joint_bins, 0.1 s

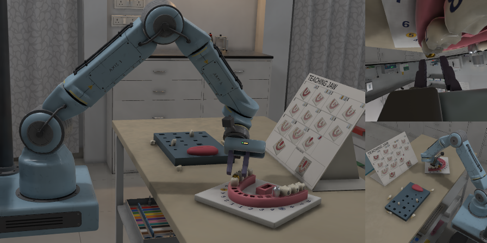R joints 17 41 15 103 -81 89 -61, 509 -186 77, -34 -66 -67, 90 -43 -3, 26. Torso joints 523. Base. Camera 41 -1372 494, 26 94 -23, 96 -26 3

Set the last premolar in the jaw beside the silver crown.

126 124 131 129 133 131 118 91 128 128 128 128
